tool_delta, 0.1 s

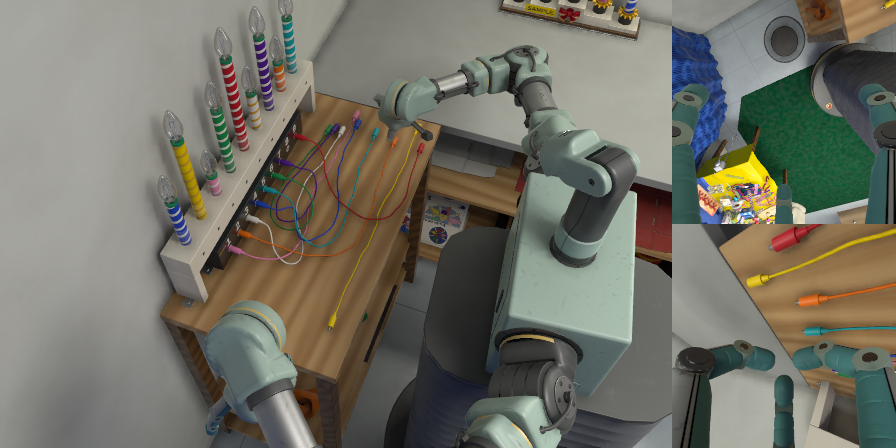R 111 1204 1173, -3 81 59, -96 14 -25, 20, tips 0 -18 133, 15 8 133, -16 9 132. L -122 940 333, 0 100 0, 27 0 96, 142, tips 0 82 147, 71 -41 147, -71 -41 147. Base. Camera 1303, -2 82 58, 100 3 0

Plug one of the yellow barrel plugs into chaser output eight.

R513468513511510455501t500500500i501500500m500500500 L500500500
